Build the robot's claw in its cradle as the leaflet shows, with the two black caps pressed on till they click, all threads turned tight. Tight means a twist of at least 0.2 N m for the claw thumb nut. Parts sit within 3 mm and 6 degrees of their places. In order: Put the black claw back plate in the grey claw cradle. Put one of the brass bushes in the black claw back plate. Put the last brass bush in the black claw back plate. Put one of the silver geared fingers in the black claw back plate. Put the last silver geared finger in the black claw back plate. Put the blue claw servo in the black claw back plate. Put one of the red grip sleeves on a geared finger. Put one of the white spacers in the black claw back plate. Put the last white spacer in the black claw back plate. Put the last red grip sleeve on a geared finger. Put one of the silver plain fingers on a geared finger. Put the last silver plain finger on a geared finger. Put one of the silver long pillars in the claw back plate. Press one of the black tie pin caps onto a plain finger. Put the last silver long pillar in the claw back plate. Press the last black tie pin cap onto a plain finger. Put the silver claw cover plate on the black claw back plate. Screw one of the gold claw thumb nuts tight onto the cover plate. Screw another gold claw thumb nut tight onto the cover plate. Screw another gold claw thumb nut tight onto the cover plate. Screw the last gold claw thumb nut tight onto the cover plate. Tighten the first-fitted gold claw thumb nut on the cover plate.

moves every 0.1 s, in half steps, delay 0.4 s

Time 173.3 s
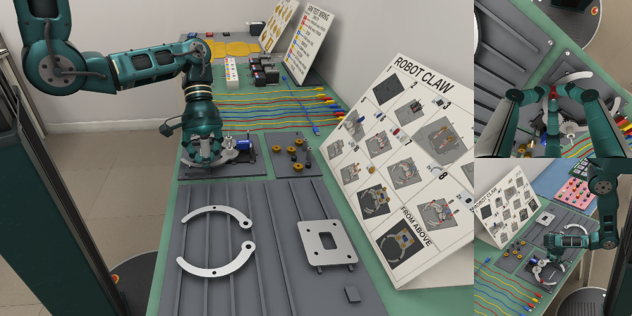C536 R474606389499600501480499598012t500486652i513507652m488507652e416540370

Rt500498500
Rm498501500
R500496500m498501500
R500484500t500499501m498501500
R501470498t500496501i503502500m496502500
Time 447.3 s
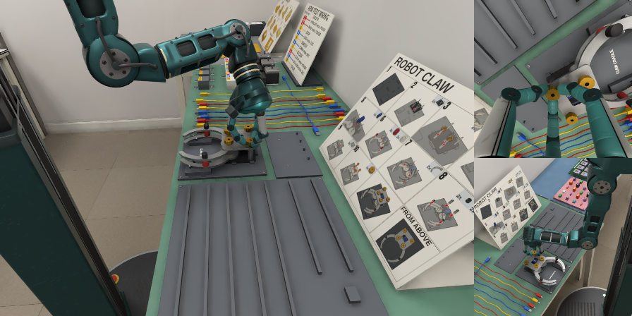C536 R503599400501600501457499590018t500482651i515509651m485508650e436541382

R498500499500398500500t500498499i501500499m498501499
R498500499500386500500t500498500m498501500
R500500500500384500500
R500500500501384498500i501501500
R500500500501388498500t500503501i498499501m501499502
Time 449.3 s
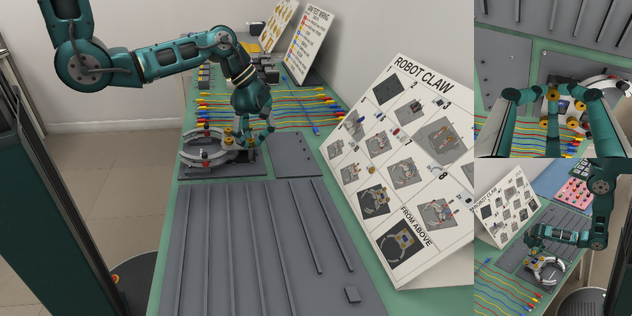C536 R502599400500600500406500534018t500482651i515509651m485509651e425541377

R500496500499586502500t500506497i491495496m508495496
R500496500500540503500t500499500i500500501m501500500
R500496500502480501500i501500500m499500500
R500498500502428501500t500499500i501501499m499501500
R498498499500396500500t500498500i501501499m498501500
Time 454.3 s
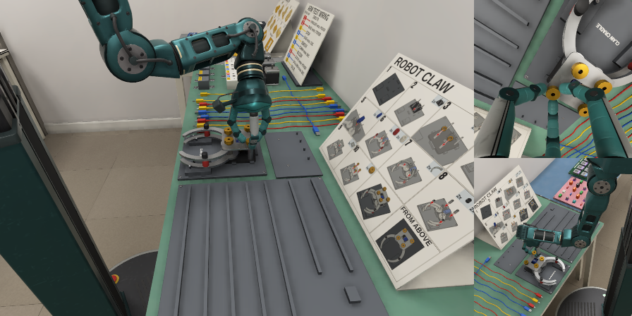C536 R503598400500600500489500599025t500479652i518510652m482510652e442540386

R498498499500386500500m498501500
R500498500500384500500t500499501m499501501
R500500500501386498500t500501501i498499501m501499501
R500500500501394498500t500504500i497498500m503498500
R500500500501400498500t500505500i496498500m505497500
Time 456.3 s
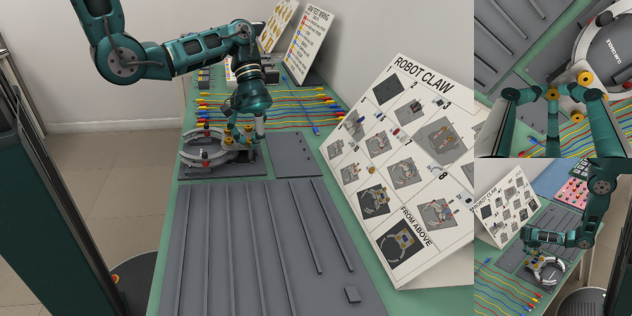C536 R503599400500600500472500596018t500482651i516509651m486508651e439541384

R498500499502386501500t500498499m499501499
R498500499500384500500
R500500500501384498500t500499500
R500500500501386498500t500501502i499499501m497502502
R501500498502394497500i498499501
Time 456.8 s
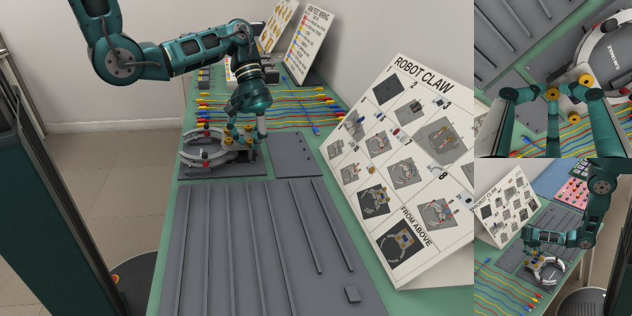C536 R503599400499600500445499584024t500479651i518510652m483510651e438541383

R500498500502406497500t500503501
R502498501502440497500t500506498i493496497m507496497
Rt500516492i480489489m521488489
R499500502500526500500t500521488i474485482m527484483
R499500502500568500500t500514492i481489488m517490490
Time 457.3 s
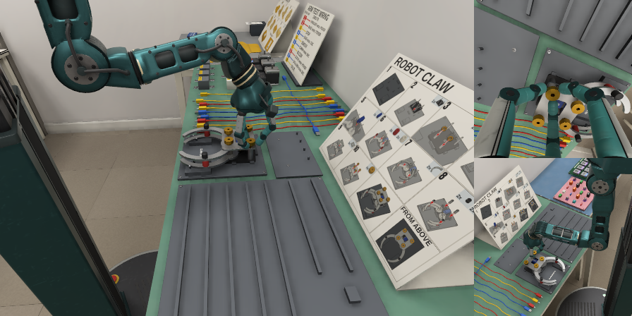C536 R502599400498600499400498499026t500479653i517510652m480511652e425541377

R500498503500594500500t500513493i482490489m515491491
R500498503500606500500t500515493i481489488m517490490
R502498501498612499500t500517491i478487486m520489488
R502498501498616499500t500519491i477486485m521488487
R502498501498618499500t500518491
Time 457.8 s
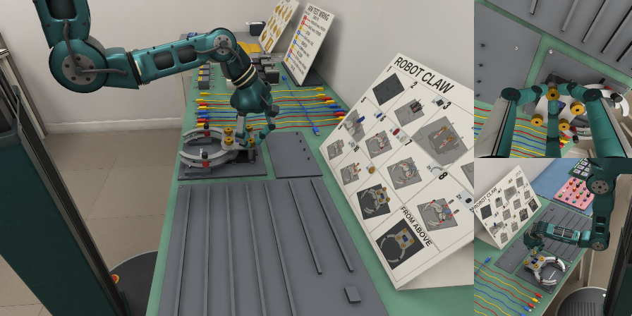C536 R502599400499600500401499511018t500482651i515509651m485508650e424541376

R502498501499616502500i478487485
R500498500499596502500t500510496i487492493m512493494
R500498500499552502500t500501500i499499500m501499500
R500498500499494502500t500499500i501500500m499500500
R500500500500438500500t500499500i501501500m499501500
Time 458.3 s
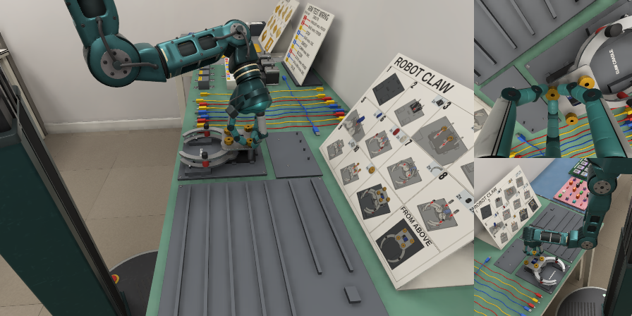C536 R502599400500600501457500591018t500482651i515509651m485508650e436541382

R498500499500400500500t500498499i501501499m499501499
R498500499500388500500m498501499
R500500500500386500500t500499499
R500500500501384498500
R501500498501388498500t500502501i498499501m500500502
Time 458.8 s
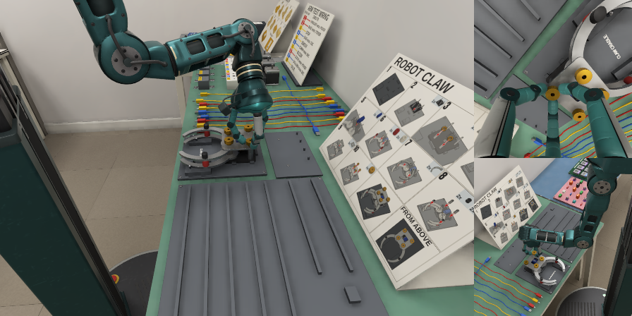C536 R503599400499600500460499592023t500479652i517510652m484510651e440540384

R500498497501396498500
R500498500501410498500t500503501
R502500501502444497500t500501500i499500500m499500500
R502500501t500512495i485491492m514492493
Rt500520489i474485482m525486484
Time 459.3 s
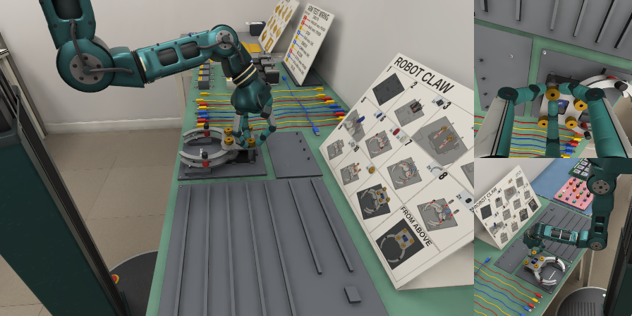C536 R502599400498600499401499513025t500479652i517510652m482510651e426541377

Rt500514493i480489488m517490491
Rt500511494i484491490m512493493
Ri484491491
R500498500500520500500t500510495i485491492m511493494
R498500499499556502500i486491492
R500500500499586502500
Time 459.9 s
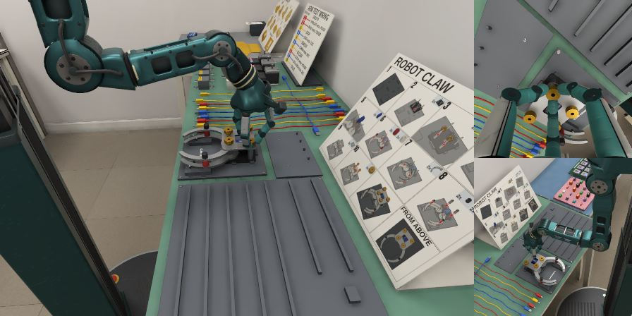C536 R503599400500600500402500480018t500482651i515509652m485509651e422541376

R500498500500604500500t500511495i484490491m513493493
R500498500500612500500t500513493i482489489m515491491
R500500500500614500500t500515492i480488487m517490489
R502500501498616499500t500511495i485491492m513492493
R502498501497616500500t500503499i496497498m504498498
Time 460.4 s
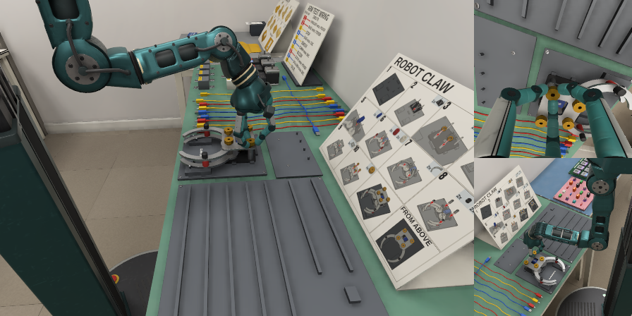C536 R502599400499600500403499524019t500482651i515509652m485509651e425541377

R502498501499604502500t500499500i501500500m499500500
R500498500499564502500t500498500i501501500m499501500
Rt500498500i501501500m498501500
Rt500498500i501501500m498501500
hold
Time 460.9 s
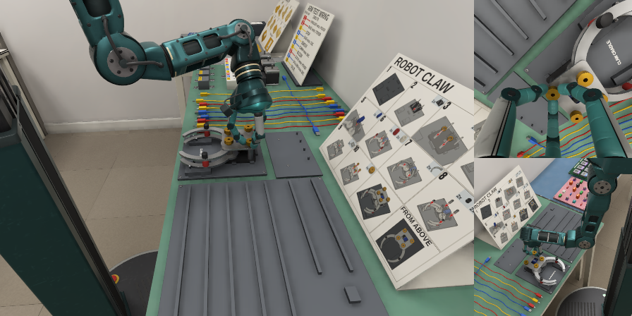C536 R503599400500600500471500596020t500481652i516509652m484509651e438541384

hold
Rt500499500i502501499m499501500
R502500501500488500500t500498501i502501500m498501501
R502500501503448500500i502501500m498501501
R497502500503408500500m498501501
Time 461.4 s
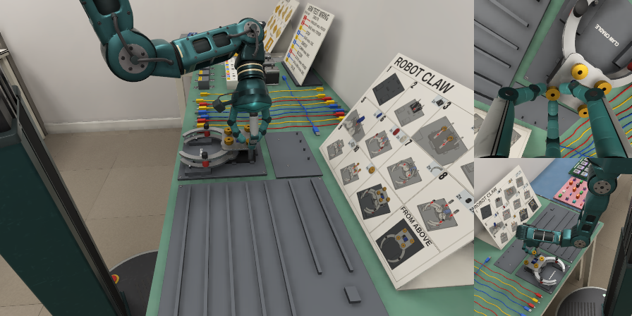C536 R502599400500600499489501599026t500478652i518510652m482510651e443540386

R497500498500392500500t500499500
R498498499498398499500
R500498500500424497500i501501500
R500500500501450498500
R502500501501462498500
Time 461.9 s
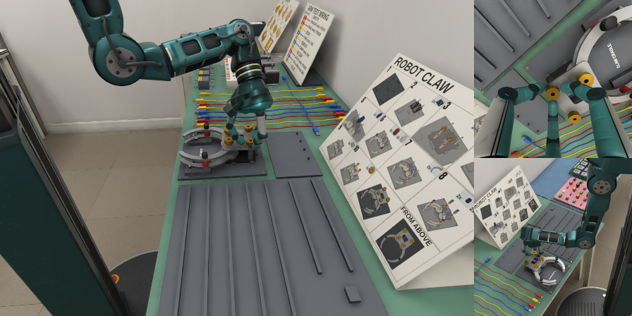C536 R502599400499600500447499585030t500476653i520512652m480512652e438541383

R501502498501464498500
R500500500501464498500
R498500499500456500500
R500500500502436501500
R498500499502422501500t500502500i499500500m501500500
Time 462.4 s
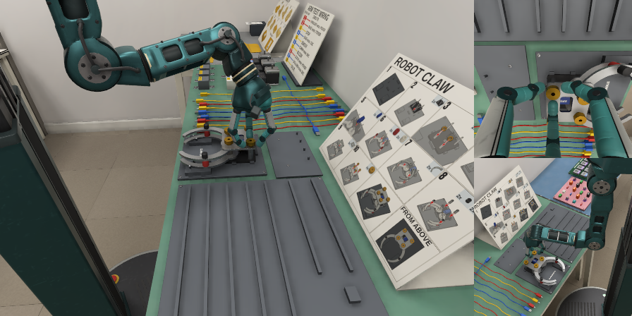C536 R503599400500600499409500542032t500476652i521512652m479512652e429541378

R501500498501440498500t500505500i496498500m504498500
R501498498501472498500
Rt500505500i496498500m504498500
Rt500504500i496498500m504498500
R500500500500508500500t500501500i496498500
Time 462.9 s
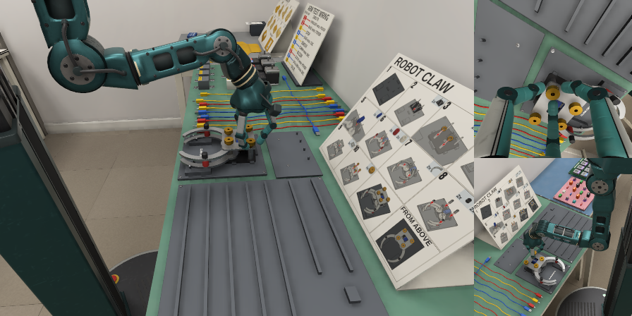C536 R502599400499600500400499491031t500477652i521512652m480512652e424541376

R500500500500518500500t500507497i491495496m508495496
R500500500500522500500t500515492i482489489m519489489
R500500500500522500500t500520489i477487484m523487484
R502500501500522500500t500518490i478487486m522487486
R500500500500524500500t500519490i478487485m523487485
